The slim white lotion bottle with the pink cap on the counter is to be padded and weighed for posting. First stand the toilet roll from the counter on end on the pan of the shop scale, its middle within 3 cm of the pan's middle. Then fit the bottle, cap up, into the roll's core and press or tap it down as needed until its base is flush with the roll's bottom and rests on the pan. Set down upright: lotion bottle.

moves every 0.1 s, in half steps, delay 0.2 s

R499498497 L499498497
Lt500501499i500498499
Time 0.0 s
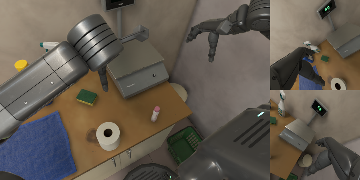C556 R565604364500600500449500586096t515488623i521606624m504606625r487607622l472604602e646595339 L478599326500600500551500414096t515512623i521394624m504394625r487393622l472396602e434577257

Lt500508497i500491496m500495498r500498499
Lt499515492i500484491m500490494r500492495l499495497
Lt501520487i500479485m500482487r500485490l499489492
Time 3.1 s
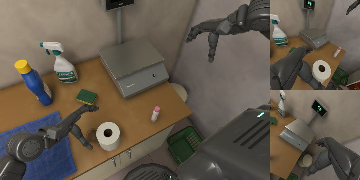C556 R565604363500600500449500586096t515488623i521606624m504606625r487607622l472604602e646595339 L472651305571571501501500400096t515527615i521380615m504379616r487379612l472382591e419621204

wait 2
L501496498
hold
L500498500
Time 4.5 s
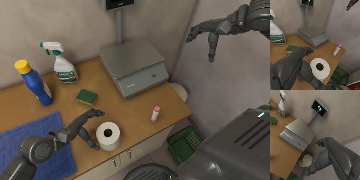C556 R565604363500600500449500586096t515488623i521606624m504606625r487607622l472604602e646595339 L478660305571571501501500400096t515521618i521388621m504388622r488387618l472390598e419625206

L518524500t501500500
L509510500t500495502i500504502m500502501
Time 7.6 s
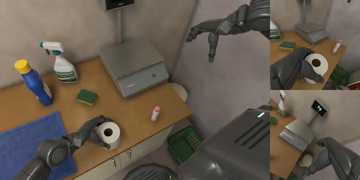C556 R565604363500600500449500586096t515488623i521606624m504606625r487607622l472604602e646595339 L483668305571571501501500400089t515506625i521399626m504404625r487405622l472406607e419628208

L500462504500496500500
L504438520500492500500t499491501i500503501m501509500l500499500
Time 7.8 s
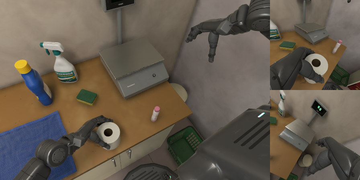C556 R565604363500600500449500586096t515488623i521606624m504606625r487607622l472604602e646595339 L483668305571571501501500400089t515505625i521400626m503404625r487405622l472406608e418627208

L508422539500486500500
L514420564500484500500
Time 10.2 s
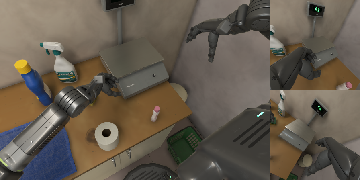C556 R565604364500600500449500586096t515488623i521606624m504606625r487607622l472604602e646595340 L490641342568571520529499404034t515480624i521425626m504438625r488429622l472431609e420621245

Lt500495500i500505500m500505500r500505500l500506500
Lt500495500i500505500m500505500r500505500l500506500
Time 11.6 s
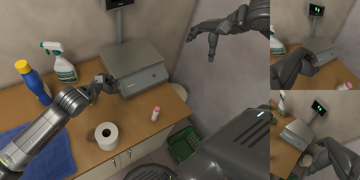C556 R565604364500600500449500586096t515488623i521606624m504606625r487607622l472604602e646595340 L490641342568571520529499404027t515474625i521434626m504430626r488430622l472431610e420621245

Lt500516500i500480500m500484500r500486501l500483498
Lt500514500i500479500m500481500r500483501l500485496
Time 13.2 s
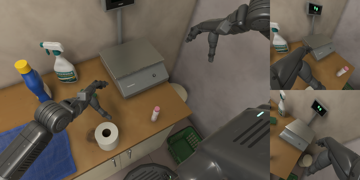C556 R565604363500600500449500586096t515488623i521606624m504606625r487607622l472604602e646595340 L480642324570571512517500401096t515527615i521379615m504379616r487379613l471382592e417621221

L463526429501516498500l500499499
L473532450500514500500
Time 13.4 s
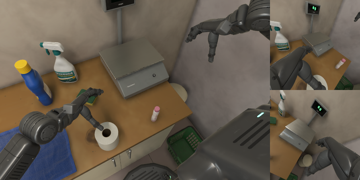C556 R565604363500600500449500586096t515488623i521606624m504606625r487607622l472604602e646595340 L476643314570571507510500401096t515527615i521379615m504379616r487379613l472383592e417621211

L486532473500510500500
L495524491500506500500
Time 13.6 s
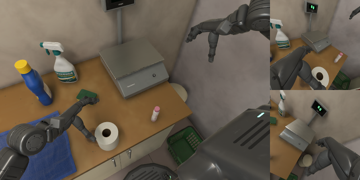C556 R565604363500600500449500586096t515488623i521606624m504606625r487607622l472604602e646595339 L472646307571570504505500400096t515527615i521379615m504379616r487379613l472382592e419621204

L498514499
hold
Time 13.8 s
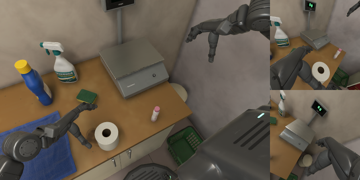C556 R565604363500600500449500586096t515488623i521606624m504606625r487607622l472604602e646595340 L471649304571570502502500400096t515527614i521379615m504379616r487379613l472382591e419622204

hold
hold
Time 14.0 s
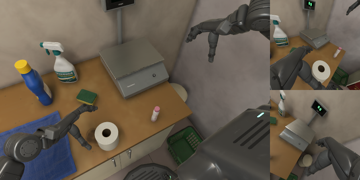C556 R565604363500600500449500586096t515488623i521606624m504606625r487607622l472604602e646595340 L471651304571570501501500400096t515527615i521379615m504379616r487379613l472382591e419622204

L507510499t500497502i500506503m500504503r500505504l500504503
L516526499t500495503i500506504m500510507r500506504l500509507
L527542499m500505504r500506504l500505504
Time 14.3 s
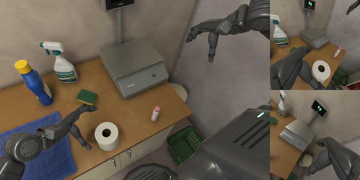C556 R565604363500600500449500586096t515488623i521606624m504606625r487607622l472604602e646595340 L471651304571571501501500400096t515527615i521380615m504379616r487379613l472382591e419622204

L532552502i500504503m500505504r500506503l500503503e498510513
L535556501499500502500i500505503m500503501l500502502
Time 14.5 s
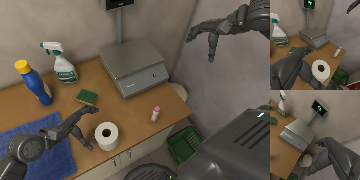C556 R565604363500600500449500586096t515488623i521606624m504606625r487607622l472604602e646595340 L473654304571571501501500400096t515523617i521384618m504385621r488383616l472388596e419623204

L530550501t500498501m500503501
L525540499t500497502
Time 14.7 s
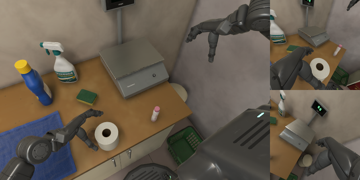C556 R565604363500600500449500586096t515488623i521606624m504606625r487607622l472604602e646595340 L477661305571571501501500400096t515521618i521386620m504387622r488387618l472389597e419625206

L516528499t500496502
L507514499t500499500i500501500m500501500
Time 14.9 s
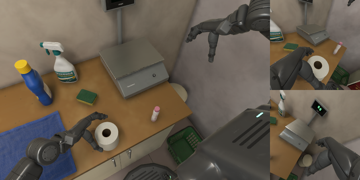C556 R565604363500600500449500586096t515488623i521606624m504606625r487607622l472604602e646595340 L480666305570571501501500400096t515520618i521389621m504389622r488388619l472390598e419626207

L503504499t500494502i500504502m500502501
Lt500499500i501500500m500499500
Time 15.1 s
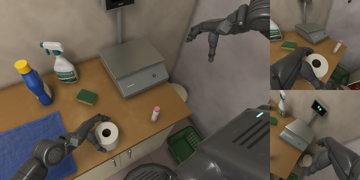C556 R565604363500600500449500586096t515488623i521606624m504606625r487607622l472604602e646595340 L481668305570571501501500400096t515518620i521390621m504389623r488388619l472391599e419627207

Lt500496501i500501500m500501500
Lt500501500i500501501m500502501r500502501l500503502
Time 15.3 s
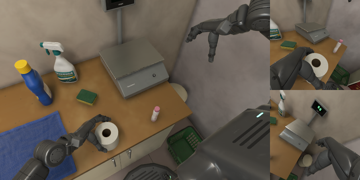C556 R565604363500600500449500586096t515488623i521606624m504606625r487607622l472604602e646595340 L481669304570571501501500400096t515516620i521392622m504390623r488388619l472391599e419627207

Lt500499502i500502502m500505503r500504503l500505503
Li500503502m500504502l500505503
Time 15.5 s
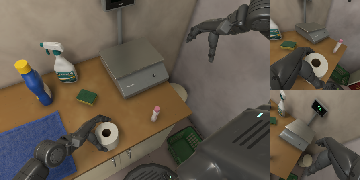C556 R565604363500600500449500586096t515488623i521606624m504606625r487607622l472604602e646595340 L481669304570571501501500400096t515514620i521391622m504390623r488389619l472391599e419627207

Lt500497502i500506502m500505501r500505502l500503503
Lt500495502i500506502m500505500r500507500
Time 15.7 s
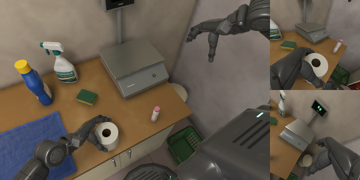C556 R565604363500600500449500586096t515488623i521606624m504606625r487607622l472604602e646595340 L481669304570571501501500400096t515515622i521393624m504393625r488391621l472395601e419627207

Lt500495502m500505500
Lt500499500m500505500r500505500
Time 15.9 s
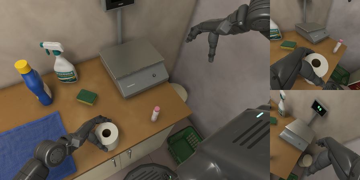C556 R565604363500600500449500586096t515488623i521606624m504606625r487607622l472604602e646595340 L481669304570571501501500400096t515513623i521397625m504397625r488395622l471396602e419627207

Lm500505500r500506500
Lm500505500r500506500
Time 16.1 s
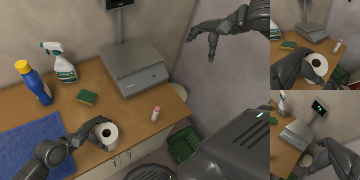C556 R565604363500600500449500586096t515488623i521606624m504606625r487607622l472604602e646595340 L481669304570571501501500400096t515514623i521396625m504400625r488399621l472397603e419627207

Lt500498501m500501500r500505500
Lt500489503i500504501m500501500r500502500l501505503
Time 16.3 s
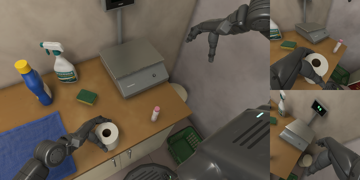C556 R565604363500600500449500586096t515488623i521606624m504606625r487607622l472604602e646595340 L481669304570571501501500400096t515515622i521396625m504402625r488403621l472397603e419627207

Lt500483505i499507502m500502501r500502500l501508504
Lt500481504i499509502m500504500r500503501
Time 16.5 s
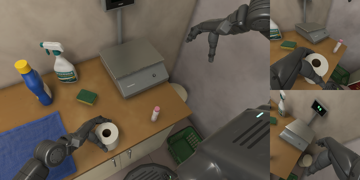C556 R565604363500600500449500586096t515488623i521606624m504606625r487607622l472604602e646595340 L481669305570571501501500400096t515513623i521398625m504402625r488404621l472398603e419627207

Li499510502m500505500r500505501
Lt499485503i500512502m500507500l500502501
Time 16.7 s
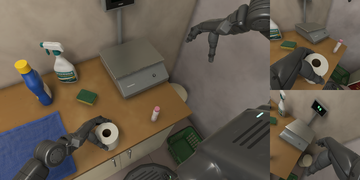C556 R565604363500600500449500586096t515488623i521606624m504606625r487607622l472604602e646595340 L481669304570571501501500400093t515508624i521398625m504402625r488404621l472404606e419627207

hold
Lt499488502i500508501
L500496500
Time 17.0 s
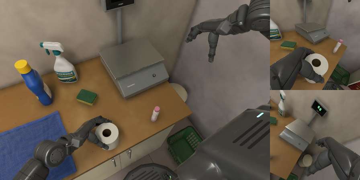C556 R565604363500600500449500586096t515488623i521606624m504606625r487607622l472604602e646595340 L481669304570571501501500400088t515506625i521402626m504404625r488406622l472405607e419627207

L499482502
L500462504500496500500
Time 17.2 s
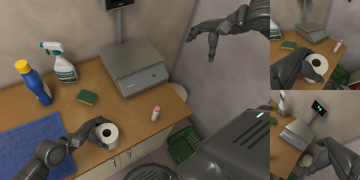C556 R565604363500600500449500586096t515488623i521606624m504606625r487607622l472604602e646595340 L481669304570571501501500400086t515505625i521404626m504405625r488406622l472406607e419627207

L505436522500490500500
L509420542500486500500
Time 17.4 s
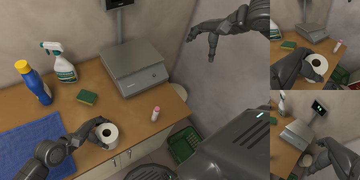C556 R565604363500600500449500586096t515488623i521606624m504606625r487607622l472604602e646595340 L481666305570571501501500400084t515503625i521404626m504405625r488406622l472406607e418626207

L514422564500484500500
L518434584498482499500
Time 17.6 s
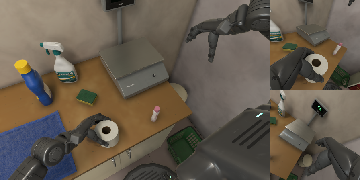C556 R565604363500600500449500586096t515488623i521606624m504606625r487607622l472604602e646595340 L482659308570571504506500400084t515503625i521404626m504405625r488406622l472406607e418624211

L521446596501482498500e498490601
L522454599501482498500e506488605
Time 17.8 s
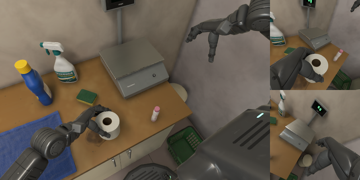C556 R565604363500600500449500586096t515488623i521606624m504606625r487607622l472604602e646595340 L484651315570571508512500401084t515503625i521404626m504405625r488406622l472406607e417624220

L521462601500480500500e512488605
L522468603500480500500e520490607
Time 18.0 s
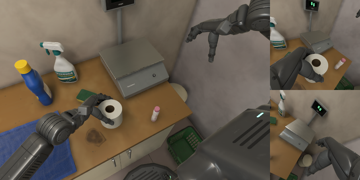C556 R565604363500600500449500586096t515488623i521606624m504606625r487607622l472604602e646595340 L486646326569571513518500402084t515503625i521404626m504405625r488406622l472406607e417622231

L522472603500480500500t499490501i501507501m500506500r500504500l500501500e526490603
L523476604502480501500e534490600
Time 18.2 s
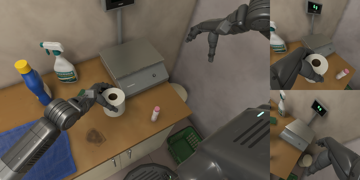C556 R565604364500600500449500586096t515488623i521606624m504606625r487607622l472604602e646595340 L488642337568571517525499403084t515503625i521404626m504405625r488406622l472406607e419621242

L523480604502480501500e540490597
L523480606503480499500t499490501m500506500r500505500l500501501e547488593
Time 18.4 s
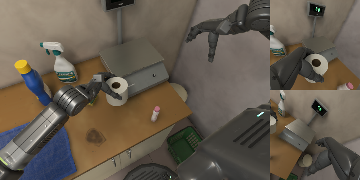C556 R565604364500600500449500586096t515488623i521606624m504606625r487607622l472604602e646595340 L490640349567571522532499405083t515503625i521405626m504406626r488407622l473407608e423620253

L521484605500480500500
L521486605500480500500
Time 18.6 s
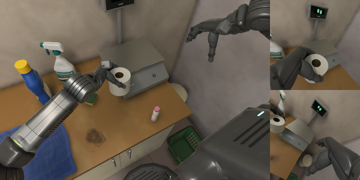C556 R565604364500600500449500586096t515488623i521606624m504606625r487607622l472604602e646595339 L493638361565571527538499408082t514502625i521405626m504406626r487407622l472407607e428619263

L523490606500480500500
L523492606502480501500
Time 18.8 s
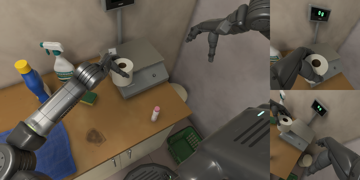C556 R565604364500600500449500586096t515488623i521606624m504606625r487607622l472604602e646595339 L495636372563571531545499411081t514502625i521406626m504407626r487408622l472408608e434618273

L521496605502480501500t500489502m500506500r500505500
L520500602502482501500e589486573
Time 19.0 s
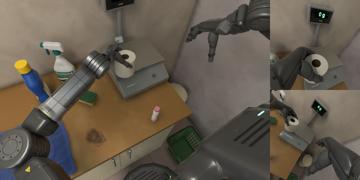C556 R565604364500600500449500586096t515488623i521606624m504606625r487607622l472604602e646595339 L498635384561571535551499414081t514502625i522406626m504407626r487408622l473408608e442617282

L519504595500482500500e593488564
L516508583501484498500e591482556
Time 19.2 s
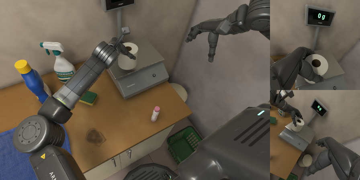C556 R565604364500600500449500586096t515488623i521606624m504606625r487607622l472604602e646595340 L500635396559571539557499418082t514503625i522406626m504407626r487408622l473408608e451615289

L510512558503488499500e566482534
L504510533502492501500
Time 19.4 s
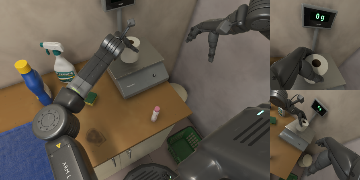C556 R565604364500600500449500586096t515488623i521606624m504606625r487607622l472604602e646595340 L503636406556571542561498421082t514503625i522406626m504407626r487408622l473408608e461614295

L498508513
L497502501502498501500
